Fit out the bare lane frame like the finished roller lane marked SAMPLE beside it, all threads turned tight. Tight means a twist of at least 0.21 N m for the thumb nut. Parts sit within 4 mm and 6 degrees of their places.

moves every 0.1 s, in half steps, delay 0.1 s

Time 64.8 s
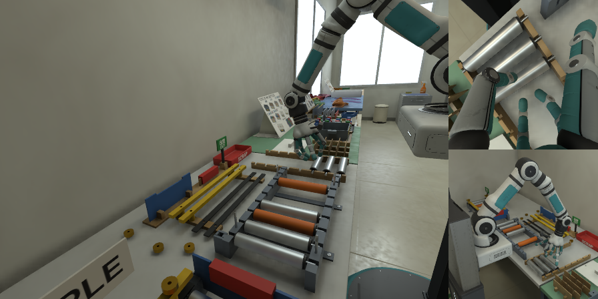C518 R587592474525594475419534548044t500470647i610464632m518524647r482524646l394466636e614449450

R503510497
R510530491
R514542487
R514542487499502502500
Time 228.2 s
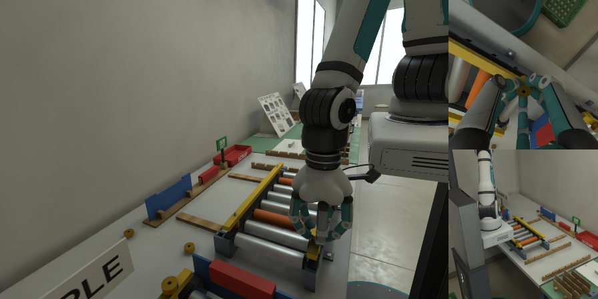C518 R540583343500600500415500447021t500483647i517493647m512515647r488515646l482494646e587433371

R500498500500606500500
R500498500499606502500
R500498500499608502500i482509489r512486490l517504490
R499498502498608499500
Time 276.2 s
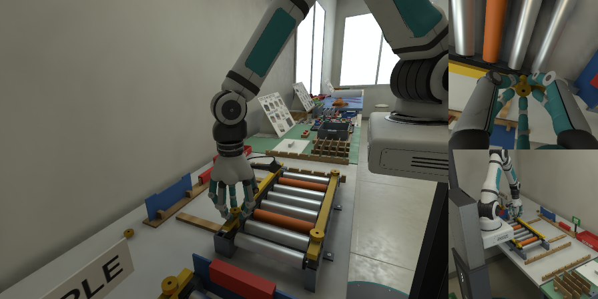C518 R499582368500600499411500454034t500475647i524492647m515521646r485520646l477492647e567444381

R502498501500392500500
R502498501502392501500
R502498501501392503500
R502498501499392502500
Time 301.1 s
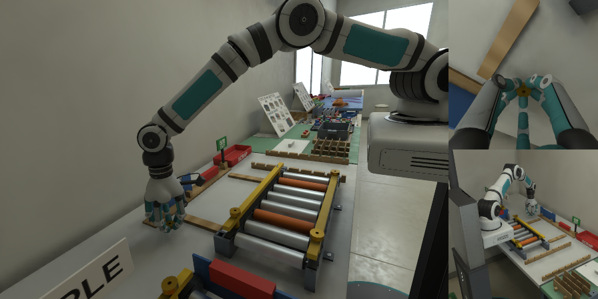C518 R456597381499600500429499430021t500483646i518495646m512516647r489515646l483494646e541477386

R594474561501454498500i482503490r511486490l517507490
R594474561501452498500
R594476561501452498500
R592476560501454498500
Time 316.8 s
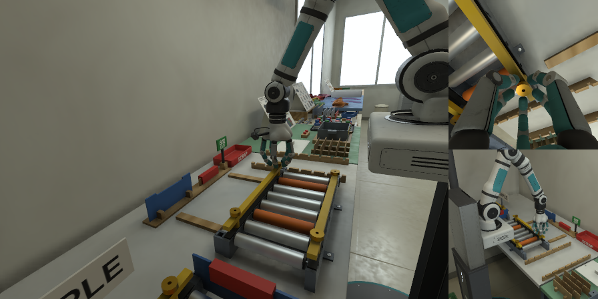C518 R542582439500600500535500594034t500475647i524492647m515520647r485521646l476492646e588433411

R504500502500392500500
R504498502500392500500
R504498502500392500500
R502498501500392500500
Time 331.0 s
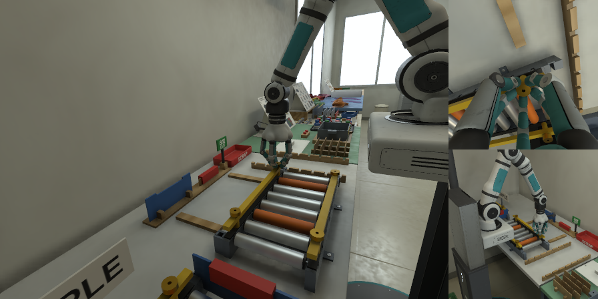C518 R541582439500600500596500473025t500480646i519492647m513516647r487517648l481495647e588433411

R504498502500440500500t500498500i502499500m501501499r499501499l498499500
R504498500500410500500t500496500i504499500m502503499r499502499l496499499
R503498499500396500500i503499500r499502499
R503496499500392500500t500499500l498499500
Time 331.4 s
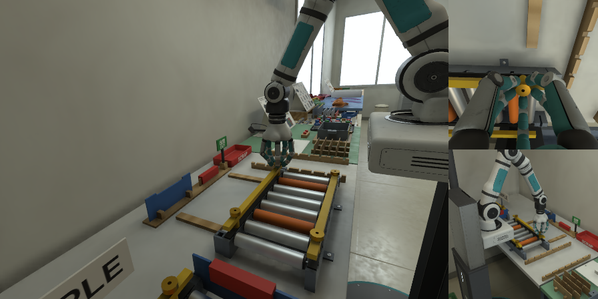C518 R542582439500600500598500522030t500477646i521491646m514518646r486518647l479493646e588433411

R504498500500392500500i501500500r499502500l499499500
R504498500500392500500t500499500i501501500r499501500
R504498502500392500500l499500500
R504498502500392500500i501501500
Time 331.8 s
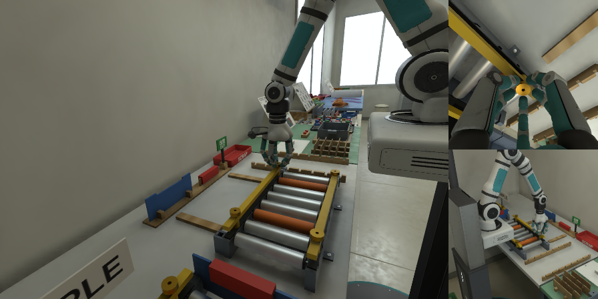C518 R542582439500600501553499585033t500476646i523492646m515519646r485520647l477492646e588433411

R504500502498392499500
R503500499498392499500i501500500
R502498501500392500500
R504498502500390500500
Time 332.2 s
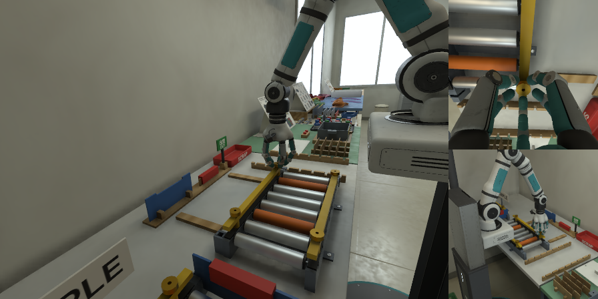C518 R542582439500600500477500597034t500475646i523492646m515519646r485520647l477493646e588433411

R504498502500390500500
R502498501500392500500
R502498501500392500500
R502500501500392500500
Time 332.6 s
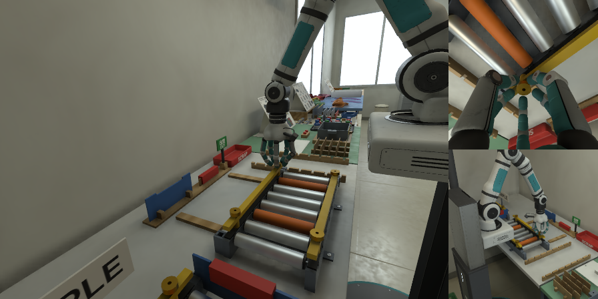C518 R542582439500600500414500551034t500475646i524492647m515519646r485520647l477493646e588433411

R502500501500392500500
R502498501500392500500
R502498501500392500500
R502498501500392500500
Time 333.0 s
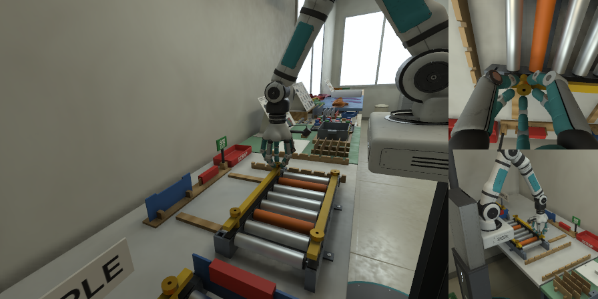C518 R542582439500600500403500474034t500475646i524492647m515519646r485520647l477493646e588433411

R502498501500392500500
R503498499500392500500
R503500499500392500500
R502500501500392500500
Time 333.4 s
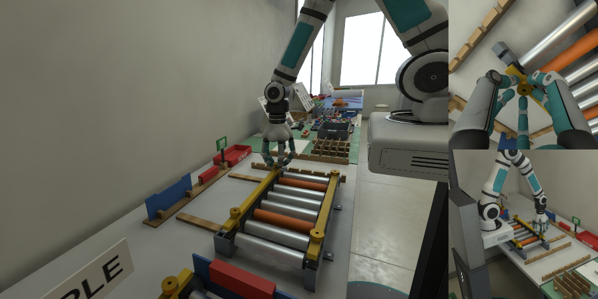C518 R542582439500600500451500413034t500475646i524492647m515519646r485520647l477493646e588433411

R502498501500392500500
R503498499500392500500
R503498499500392500500
R503498499499392502500
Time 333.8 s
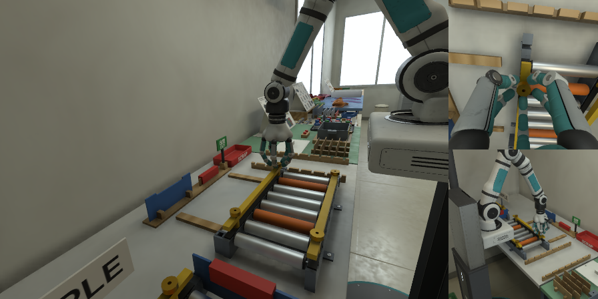C518 R542582439500600500528500404034t500475646i524492647m515519646r485520647l477493646e588433411

R502498501499412502500
R502498501500452500500
hold
hold
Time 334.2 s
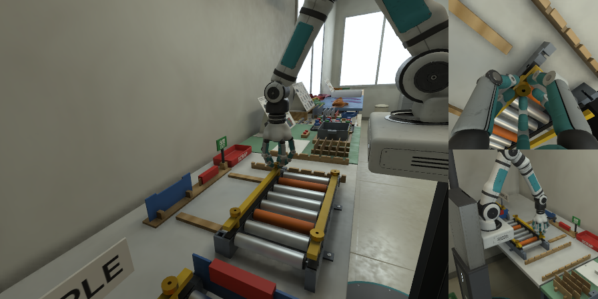C518 R541582439500600500571500430034t500475646i524492647m515519646r485520647l477493646e588433411

R503500499i499500500m499500500r501499500
R503500499499502502500t500504500i496502500m497498500r503496500l504501500
R503500499499506502500
R504500502502518501500t500504500i495502500m497497500r503496500l504501500
R504500502500552500500t500504500i495501500m498497500r503496500l504501500
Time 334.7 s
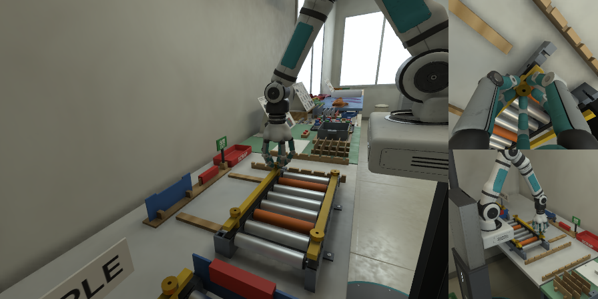C518 R541582439500600500570500428028t500478646i521493647m513518646r487518647l479493646e588433411

R502500501500588500500t500504501i495501500m498496501r501499500l504501501
R502500501500606500500t500499500i499500499m497496500l504501500
R502500501500610500500t500502499i495503498m497497498r504494497l504501498
R503500499500610500500t500507495i489506493m493492493r508488493l510503493
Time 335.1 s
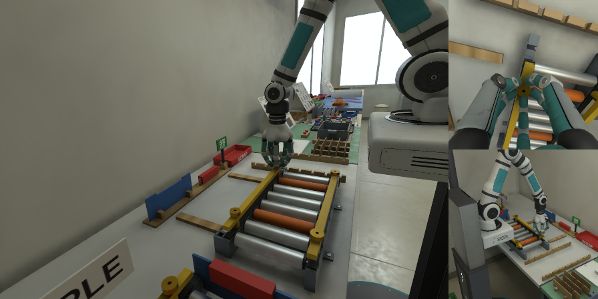C518 R542583439500600500522500403025t500481647i518493648m513516648r488517648l481494648e588433411

R502500501500610500500t500512494i482507490m490487490r512484490l516505490
R504498502499610502500t500512493i481508488m489486489r512483488l517505489
R504498502499610502500t500511494i482508489m489486490r512484489l517505490
R503498499500610500500
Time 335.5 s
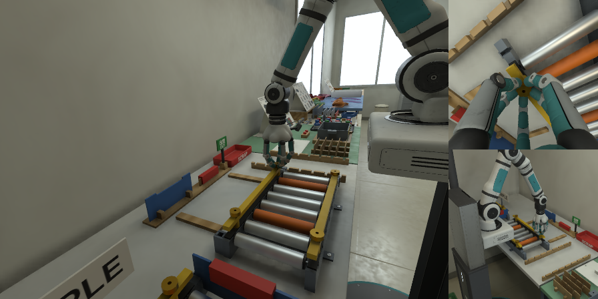C518 R542583439500600500445500417021t500482646i517492646m512515646r489515647l483495646e588434411

R503496499500608500500l516504491
R503496499500608500500m489487491
R503496499500610500500
R502496501499610502500
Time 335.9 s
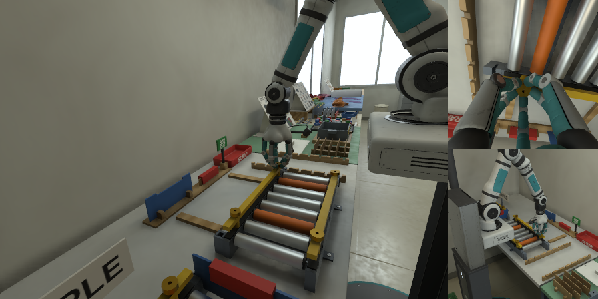C518 R542583439500600500402500481021t500482645i517492646m512515646r489515647l483495646e588434411

R502496501499610502500i483510490l517503491
R502496501500610500500
R502496501500610500500
R502496501499610502500
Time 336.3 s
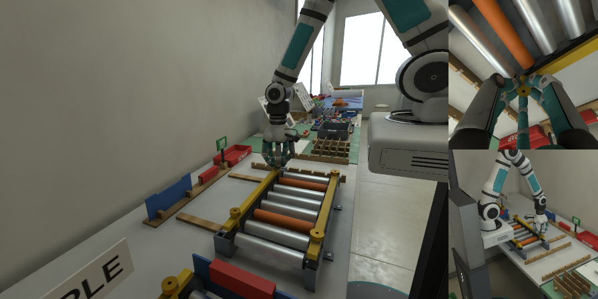C518 R542583439500600500419500558021t500482645i517492647m512515646r489515647l483495646e588434411

R502496501499610502500
R502496501500608500500
R502496501500608500500i482510489r513484489
R502496501500608500500
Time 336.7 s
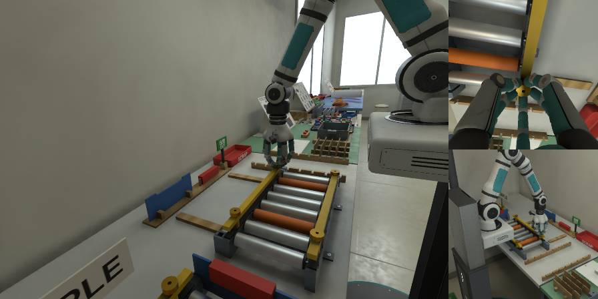C518 R542583439500600500485500599021t500482645i517492647m512515646r489515647l483495646e588434411

R502496501499596502500
R502496501499582502500
R502496501500566500500
R502496501500552500500i483512488m487489491r511483488
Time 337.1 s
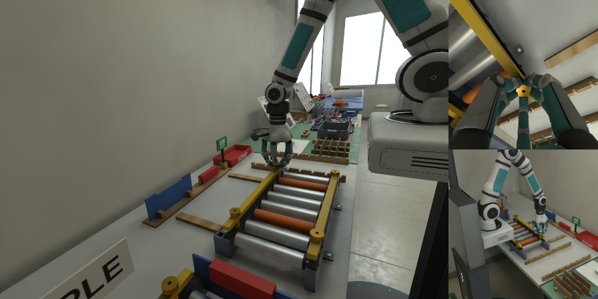C518 R542583439500600500553500585021t500482645i517491647m513514646r490516647l483496646e588434411

R502496501500530500500i483513488l517501491
hold
Ri483514488l517499491
hold
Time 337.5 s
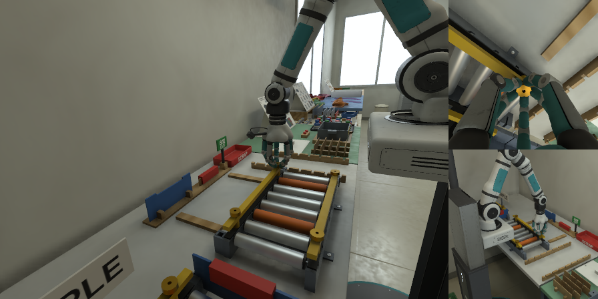C518 R542583438500600500571500570021t500482645i516491646m513514646r491516647l482496646e588434411

R502496501500504500500t500511494i482515487m485489490r511481487l519499490
R502496501500520500500t500512494i481516486m484488489r511480486l520499489
R502496501500538500500
R502496501499548502500
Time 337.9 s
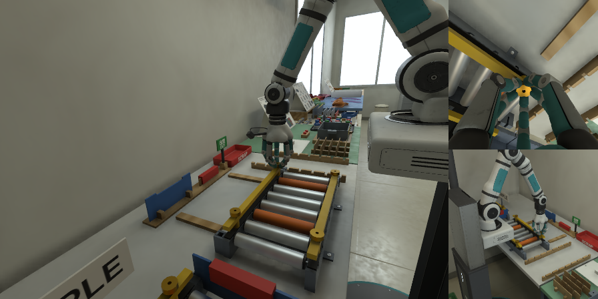C518 R542583438500600500575500566021t500483645i516491646m513514646r490516647l482496646e588434411

R502496501499546502500
R502496501500530500500
Rt500512493i481517486m483488489r511479486l521498489
hold
